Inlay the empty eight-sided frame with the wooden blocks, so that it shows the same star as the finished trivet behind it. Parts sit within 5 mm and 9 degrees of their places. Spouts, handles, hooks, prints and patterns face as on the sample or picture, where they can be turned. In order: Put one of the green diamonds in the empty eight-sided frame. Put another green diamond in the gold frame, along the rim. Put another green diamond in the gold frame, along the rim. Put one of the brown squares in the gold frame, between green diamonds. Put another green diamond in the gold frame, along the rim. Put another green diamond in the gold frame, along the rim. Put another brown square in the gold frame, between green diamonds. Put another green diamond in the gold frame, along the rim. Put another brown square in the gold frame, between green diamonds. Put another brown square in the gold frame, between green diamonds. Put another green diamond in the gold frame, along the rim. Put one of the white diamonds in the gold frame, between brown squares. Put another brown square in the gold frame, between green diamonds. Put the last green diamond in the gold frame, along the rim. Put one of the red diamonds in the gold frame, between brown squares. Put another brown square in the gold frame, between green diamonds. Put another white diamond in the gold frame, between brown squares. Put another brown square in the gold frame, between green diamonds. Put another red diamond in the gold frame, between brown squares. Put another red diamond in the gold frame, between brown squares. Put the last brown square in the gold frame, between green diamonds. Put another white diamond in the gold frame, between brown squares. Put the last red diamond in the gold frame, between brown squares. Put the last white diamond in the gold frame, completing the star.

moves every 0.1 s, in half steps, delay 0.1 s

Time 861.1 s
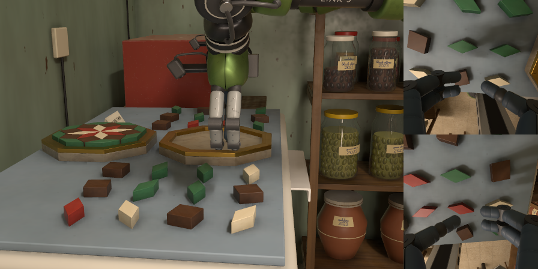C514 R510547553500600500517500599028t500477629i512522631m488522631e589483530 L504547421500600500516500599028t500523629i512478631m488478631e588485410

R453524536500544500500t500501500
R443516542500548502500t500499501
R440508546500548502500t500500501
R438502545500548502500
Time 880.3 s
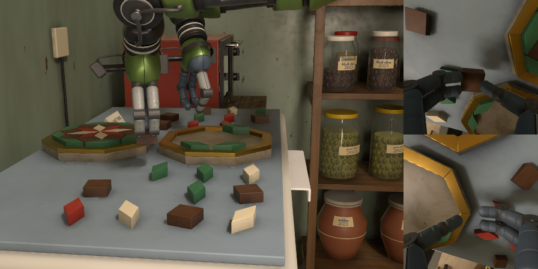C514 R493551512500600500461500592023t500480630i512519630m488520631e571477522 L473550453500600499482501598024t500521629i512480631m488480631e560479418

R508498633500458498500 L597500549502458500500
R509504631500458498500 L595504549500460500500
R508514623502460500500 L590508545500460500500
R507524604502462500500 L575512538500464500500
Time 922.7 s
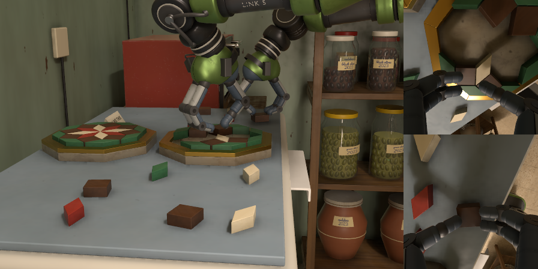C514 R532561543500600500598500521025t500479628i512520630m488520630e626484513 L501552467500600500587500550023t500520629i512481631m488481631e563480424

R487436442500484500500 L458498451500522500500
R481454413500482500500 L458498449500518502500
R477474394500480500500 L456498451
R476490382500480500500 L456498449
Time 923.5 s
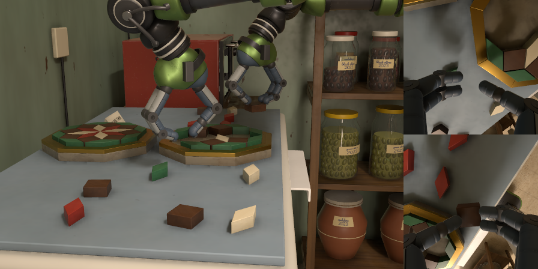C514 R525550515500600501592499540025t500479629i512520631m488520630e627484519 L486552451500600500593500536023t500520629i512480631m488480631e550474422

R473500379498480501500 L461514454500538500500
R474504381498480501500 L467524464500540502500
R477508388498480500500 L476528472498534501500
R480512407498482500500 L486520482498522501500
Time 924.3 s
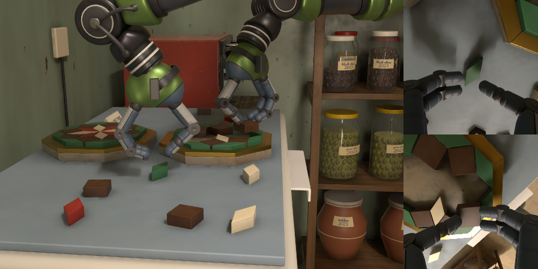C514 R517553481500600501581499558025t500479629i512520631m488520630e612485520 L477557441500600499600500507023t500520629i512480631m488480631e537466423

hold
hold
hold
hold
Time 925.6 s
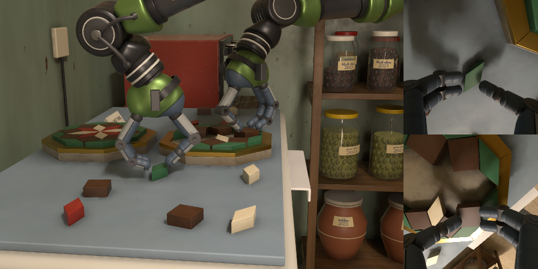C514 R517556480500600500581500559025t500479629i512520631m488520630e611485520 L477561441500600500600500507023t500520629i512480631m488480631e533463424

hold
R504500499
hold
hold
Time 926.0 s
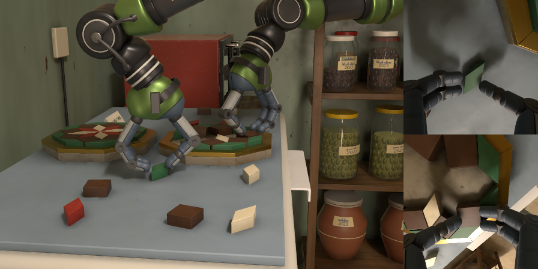C514 R518557480500600501581500559025t500479629i512520631m488520630e612485520 L477562441500600500600500507023t500521629i512480631m488480631e532462424

R502498500t500504499i500497499m500497499 Lt500496500i500505499m500505499
R502496500t500501500i500499500m500499500 Lt500495500i500506499
R502492500t500499500i500501500m500501500 L504498499t500495500m500505500
R502488500t500498500i500502500m500502500 Lt500501500i500505500m500500501
R500480508500502500500t500496500i500504500m500504500 Lt500499499i500501499m500501499
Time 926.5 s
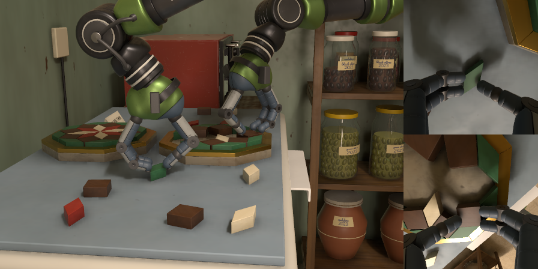C514 R518557480500600501581500559025t500479629i512520631m488520631e612485521 L476562441500600500600500507016t500517630i512484631m488484631e532462424

R498472518500504500500t500497500 Lt500497498i500502498m500502498
R495472540500506500500 L504498501t500494498i500503498m500504498
R490478561498508500500 L502490500500498500500
R485488581498510500500t500499501 L503472505500488500500t500495498
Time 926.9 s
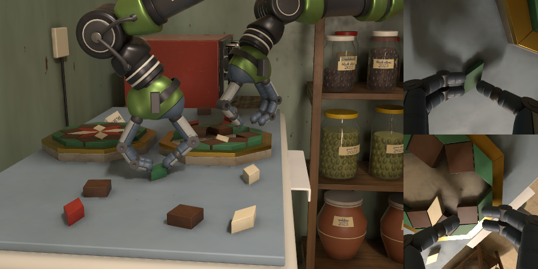C514 R518553482500600501582500557032t500475629i512524631m488524631e613485521 L477562441500600500600500507015t500516629i512485630m488484630e532462424

R483494592500510500500 L503450513500476500500i500505498
R484498597500510500500 L510438535500466500500t500495497
R483498599500510500500 L517434561500460500500
R483500599500510500500 L526452592500460500500
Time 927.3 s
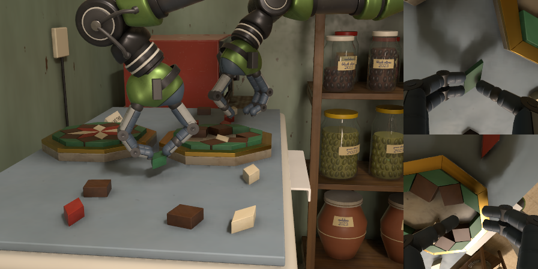C514 R515552497500600500585500552033t500474630i512524631m488524631e615485520 L477556443500600500598500518014t500516629i512485631m488485630e538467423

R481500600502510500500 L529474613500464500500
R481508598502510500500 L531496624500464500500
R483516592500510500500 L528506619502460500500
R487526575500510498500 L524512600502460500500
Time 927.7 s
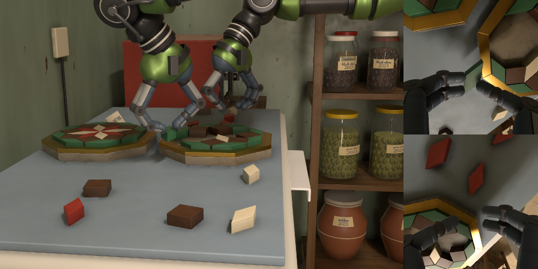C514 R512552513500600499588500547033t500474630i512524631m488524631e613485520 L481550461500600499592500540014t500516629i512485631m488485630e544470427

R491530557 L521516577502464499500
R494522534502504500500 L514512546
L508506520502488500500
L503500505
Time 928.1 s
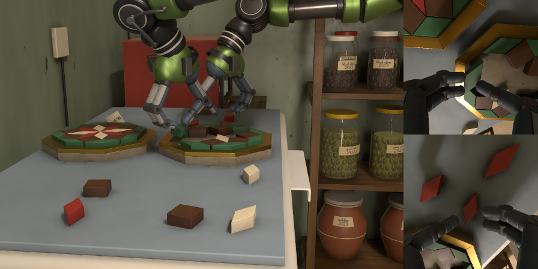C514 R509557525501600499590500543033t500474630i512524631m488524631e609486520 L484553475501600500582500558014t500516629i512485631m488485630e545470432

hold
hold
hold
R502498499
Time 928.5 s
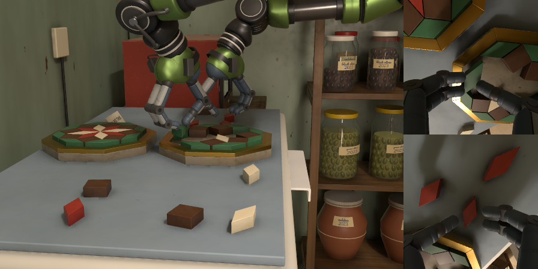C514 R509557525500600500590500543033t500474630i512524631m488524631e609485520 L485553476500600500581500559014t500516629i512485631m488485630e545470432

R502502499t500501500i500499500m500499500
R502506499t500503498i500498499m500498499 L501500496500502500500
R502512499t500504500i500496500m500497500 L501502496
R500514498502502500500t500502500i500499500m500499500 L501508496
R500516498t500503499i500498499m500498499 L500512498
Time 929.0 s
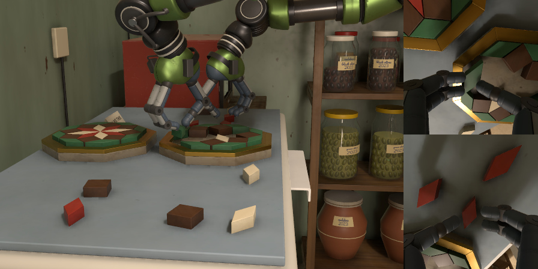C514 R509559525500600500590500543028t500477629i512522630m488522630e609485520 L484553476500600500581500558014t500516629i512485631m488485630e545470432

R500516498t500501500i500499500m500499500 L502516499
R502514499t500503499i500498499m500498499 L498518500
R502510500t500500501i500500501m500500501 L497518497
R502506500t500502500i500498500m500498500 L495512497
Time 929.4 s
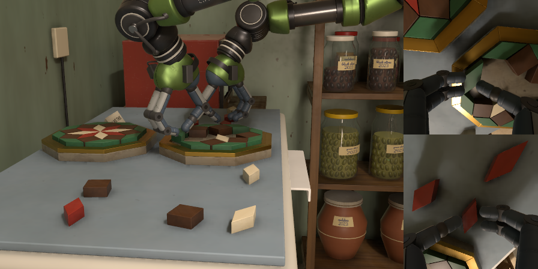C514 R509561525500600500591500542025t500479629i512521630m488521630e609485520 L484556476500600500581500558014t500516629i512485631m488485630e544469433

Rt500500501i500500501m500500501 L497506497
Rt500503499i500498499m500498499
Rt500500501i500499500m500499500
hold
hold
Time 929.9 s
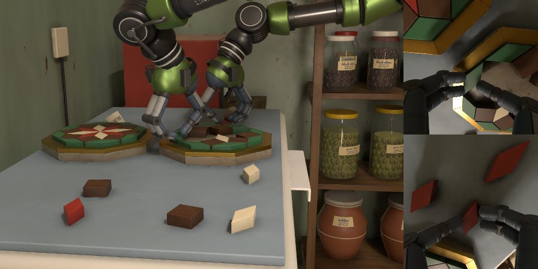C514 R509562525500600500591500542022t500480629i512519630m488520630e608485520 L483558476500600500581500558014t500516629i512485631m488485630e541467433

Rt500504500i500496500m500496500 L500498498i500503499m500503499
Rt500505499i500495500m500495500 L500496498t500498499i500501500m500501500
Rt500506499 L500492498t500501500i500499500m500499500
Rt500501500i500500501m500500501 L501488496t500503500i500498500m500498500
Rt500501499i500499499m500499499 L503480488500498500500t500504500i500496500m500496500
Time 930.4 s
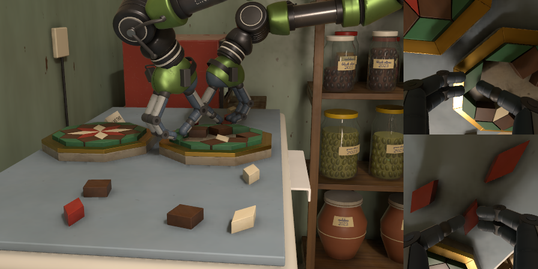C514 R509562525500600500591500542016t500484629i512516631m488516631e608485520 L483557476500600500581500558015t500516629i512484631m488485631e541467433

Rt500503498i500498498m500497498 L503472476500494500500
R502498499i500497498 L505470454502490500500
R503490497500498500500t500505497i500496498m500496498 L508476430500486500500
R501472494500494500500t500505498 L509486408500484500500
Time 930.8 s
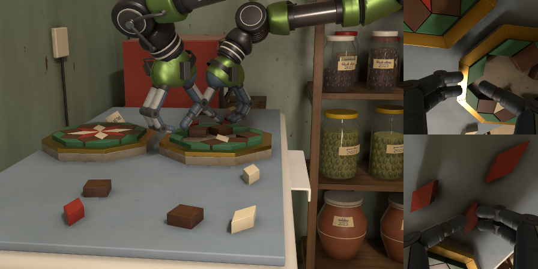C514 R509562525500600500591500542015t500484629i512516630m488516630e609485520 L483553472500600500580500561022t500520629i512481631m488481631e545470430

R500452490500486500500 L510492394500482500500
R500438475500474500500 L510496387500482500500
R502436457500464500500 L508498385500482500500
R501452434500456500500 L508500387500482500500
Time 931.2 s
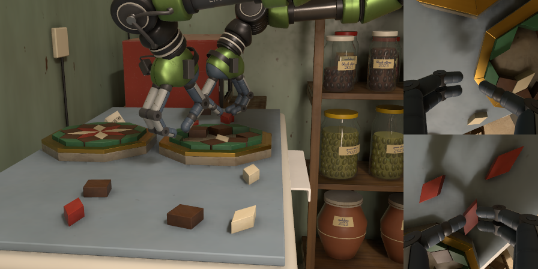C514 R509556524500600500587500548015t500485629i512516630m488516630e609485520 L484552456500600501573499568022t500520629i512481631m488481631e553476421

R502474420500454500500 L508500387498482500500
R500490412498454500500 L510500385498484500500
R500496410498454500500 L508500385498484500500
R499498407498454500500 L510500385500484500500
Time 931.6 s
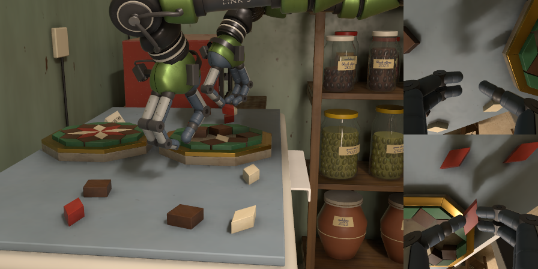C514 R509550512500600501572500569015t500485629i512516630m488516630e608485520 L485552437500600501566499575022t500520629i512481631m488481631e558479414

R500500410498452500500 L508500387500482500500
R501500408498452500500 L510498387498482500500
R500498410498454500500 L510500387498482500500
R502502412500454500500 L509506389498482500500
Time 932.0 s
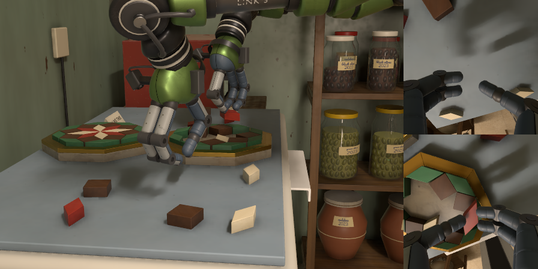C514 R509550496500600500550500586015t500485629i512516630m488516630e603485519 L487552417500600501558499582022t500520629i512481631m488481631e561480408

R500508418500454502500 L509516397498484500500
R501514433498458501500 L508524414498484501500
R500516447498464500500 L505528433498488501500
R501512469498476500500 L505522462500492500500
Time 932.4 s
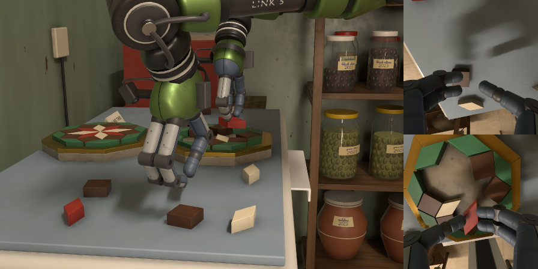C514 R509551482500600500526500597015t500485629i512516630m488516630e597485517 L488554400500600501549499587022t500520629i512481631m488481631e561480403

L504512482500496500500
L503502497
hold
hold
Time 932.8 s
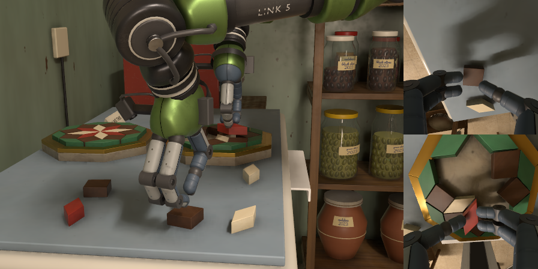C514 R508553478500600500515500599015t500485629i512516630m488516630e595484516 L488557394500600501546499589022t500520629i512481631m488481631e560479401

hold
hold
R503500503 L501498502
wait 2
R502500500500502500500 L501502502t500505501i500495500m500495500
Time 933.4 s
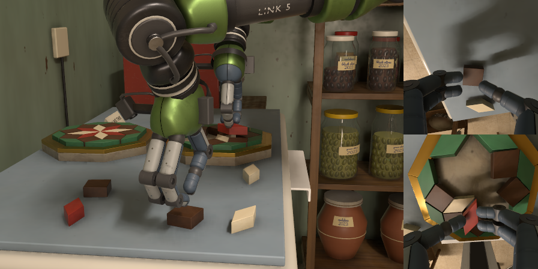C514 R509553478500600500515500599015t500485629i512516630m488516630e595484516 L488557395500600501546499589022t500520629i512481631m488481631e560479401

R502500500502504500500 L501508502
R502506500 L503514503498498501500t500505500
R502510500t500506496i500497499m500496499 L503518503
R502516500 L503516503
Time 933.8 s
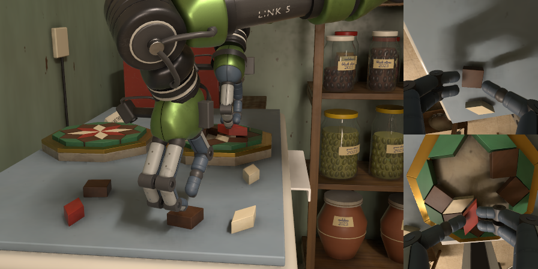C514 R509554478500600500517500599015t500485629i512516630m488516630e595484516 L488559395500600500546500589032t500525630i512476631m488476631e560479401

R502516500 L503514503500500500500
R504516499 L502512500
R505514495 L502508500
L502504500
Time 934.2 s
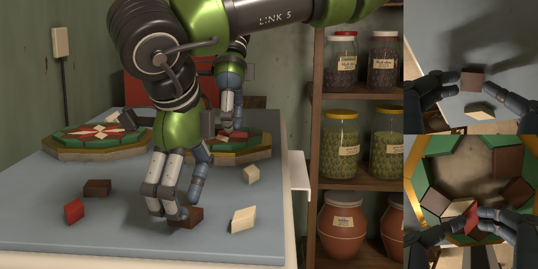C514 R509556478500600501517500599015t500485628i512517631m488517631e594484516 L488562395500600500545500589033t500526629i512476631m488476631e560479401

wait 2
R504500501t500504498i500495498
L502498500
hold
Rt500502499i500498499m500497499 Lt500495500i500506500m500505500
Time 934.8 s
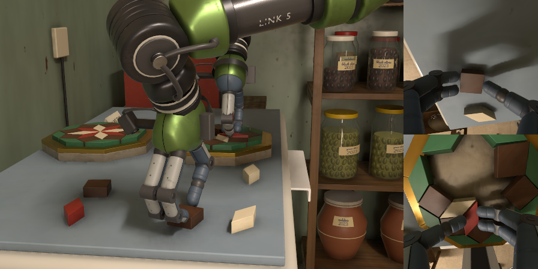C514 R509557477500600500517500599015t500485628i512517631m488517631e594484516 L488562395500600500545500589033t500526629i512476631m488476631e560479401

R502496499t500500499i500501500m500500501
R502494499t500498500i500502500m500502500 Lt500495500m500505500
R502492500t500497500i500503500m500503500 Lt500499500i500501499m500501500
R503484507500504500500t500496501 Lt500498499i500502499m500501499
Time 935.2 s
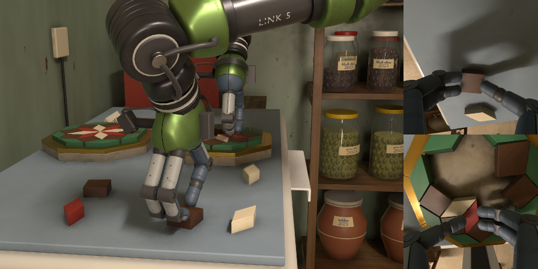C514 R509557477500600500517500599017t500484628i512518631m488518632e594484516 L488562395500600500545500589025t500522629i512480631m488480631e559479401

R503474515500510500500t500496501m500501499 Lt500497498i500503498m500502498
R505470532500518500500t500497501 Lm500503498
R508476553500528500500 L502496500t500496498i500505498m500504498
R509484576500532500500 L503482503t500495498
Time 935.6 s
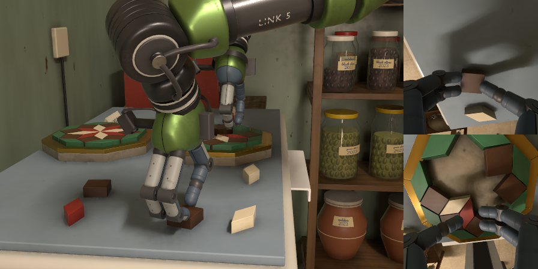C514 R509553480500600500524500597022t500480629i512520631m488519631e596484516 L488562395500600500545500589024t500521628i512480631m488480630e559479401

R509492592500536500500 L502460509500504500500
R511496601500536500500 L502442525500508500500m500504499
R513498606500536500500 L501432549500512500500
R511498605500536500500 L502444579500516500500
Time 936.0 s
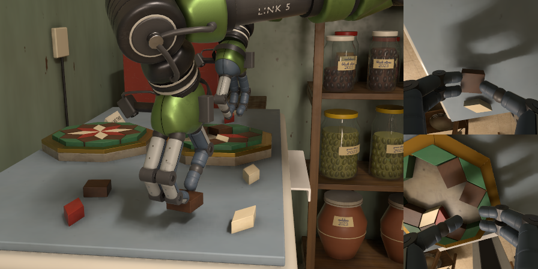C514 R511552495500600500543500590023t500480629i512520631m488519631e603485519 L488556397500600500548500588024t500521629i512480631m488480630e561480402

R512498607502536500500 L501464603500518500500
R511500605502536500500 L501484621500518500500
R513500606502536500500 L501494628500516500500
R511500605502536500500 L503498630500516500500
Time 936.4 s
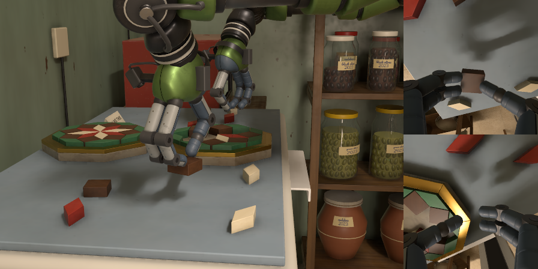C514 R512552513500600500561500579023t500480629i512520631m488519631e608485520 L488550414500600500556500583024t500521629i512480631m488480631e563481407

R513498606500536500500 L501500630502518500500
R513500604500536500500 L501500630502518500500
R511498603502536500500 L501498630502518500500
R511500603502536500500 L501498630502518500500
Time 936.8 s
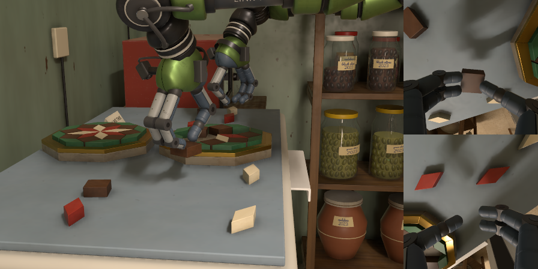C514 R514552531500600499576500565023t500480629i512520631m488519631e610485520 L488550436500600499564500577024t500521629i512480631m488480631e562480413

R511498605502534500500 L501498630502518500500
R513498606500534500500 L503498630502518500500
R513498604500536498500 L501498630502518500500
R511504601502536499500 L501500628500518500500
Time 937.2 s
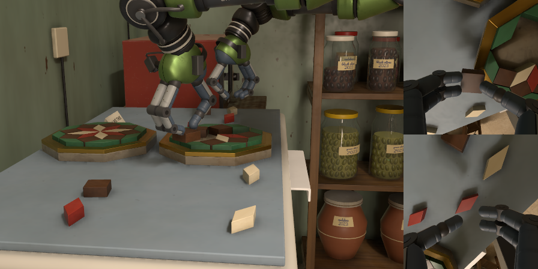C514 R515552549500600499588501548023t500480629i512520631m488519631e609485520 L488550458500600500572500569024t500521629i512480631m488480631e557478420

R510510599502536500500 L501504621500516500500
R509520586502534500500 L502510607502516500500
R509528570502530500500 L502514587502514500500
R506526546502522500500 L503514558502512500500
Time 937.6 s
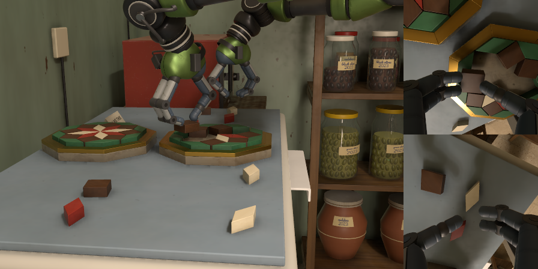C514 R517554565500600499596500528023t500480629i512520631m488519631e606485522 L487551478500600499579500562024t500521629i512480631m488480631e550473430

R505516524502514500500 L503508530
L502502509
hold
R502498499
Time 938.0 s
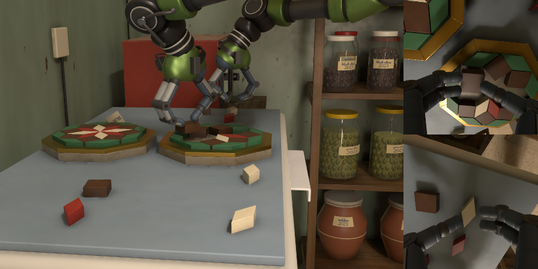C514 R517557570500600500598500520023t500480629i512520631m488519631e604485524 L488553484500600500581500559024t500521629i512480631m488480631e546469435

hold
hold
hold
R501498496
L501500496
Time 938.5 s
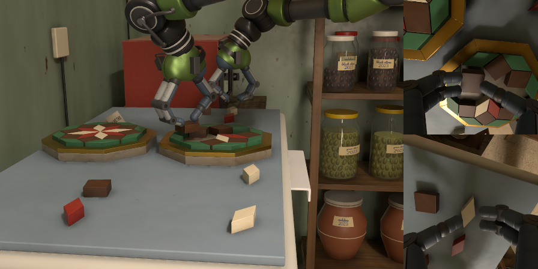C514 R517557570500600500598500520023t500480629i512520631m488519631e604485524 L487553484500600500581500559024t500521629i512480631m488480631e546469435

hold
hold
hold
hold
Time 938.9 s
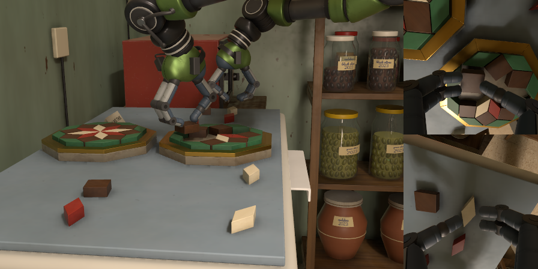C514 R517557569500600500598500521023t500480629i512520631m488519631e604485524 L487553484500600500581500559024t500521629i512480631m488480631e546469435

R500504498
R499508498500498500500 L502500499500498500500
R499514498 L500502498
R496516499 L502508499
R498516500 L500512498
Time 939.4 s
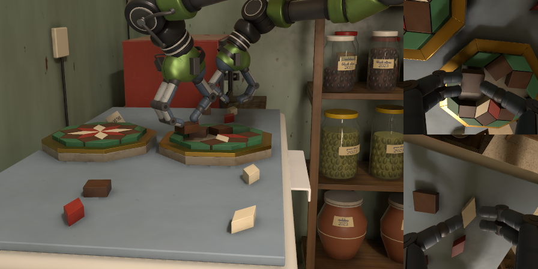C514 R517558569500600500598500521023t500480629i512520631m488519631e604485524 L487553484500600500581500559024t500521629i512480631m488480631e546469435

R500514500 L502516499
R502512499 L498516500
R503510497 L496514499
L494508499
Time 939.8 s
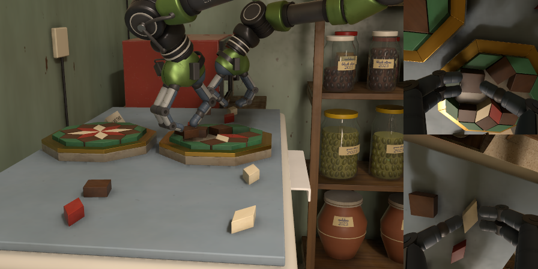C514 R517561569500600500598500521023t500480629i512520631m488519631e603485525 L487556484500600500581500559024t500521629i512480631m488480631e544468436

hold
hold
hold
Rt500503500i500495499m500496500 L500496500t500496498i500503499m500503499
